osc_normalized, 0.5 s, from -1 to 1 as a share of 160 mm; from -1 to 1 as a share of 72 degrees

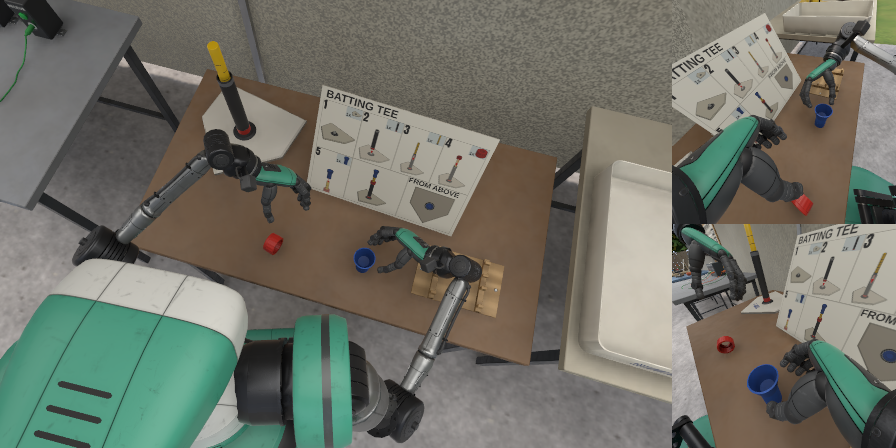R 346 -336 82, -15 70 -70, 98 21 1, 56, tips 15 11 125, 21 82 125, 4 82 125, -13 83 122, -28 85 110. L 430 -126 187, -46 -6 -88, -42 90 16, 70, tips 15 -5 125, 21 -89 126, 4 -90 126, -13 -90 122, -27 -90 109. Base. Camera 84 -221 1057, 33 -1 -94, -4 -100 0

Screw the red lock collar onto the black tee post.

[0.000, 0.000, 0.000, 0.000, 0.000, 0.000, -0.16, 0.000, 0.000, 0.000, 0.000, 0.000, 0.000, 0.000, 0.000, 0.000, 0.000, 0.000, 0.000, 0.000, 0.000, 0.000, -0.024, 0.069, -0.110, -0.123, 0.028, -0.422, -0.46, 0.000, 0.000, 0.000, 0.000, 0.000, 0.000, 0.000, 0.000, 0.000, 0.000, 0.000, 0.000, 0.000, 0.000, 0.000, 0.000, 0.000, 0.000]
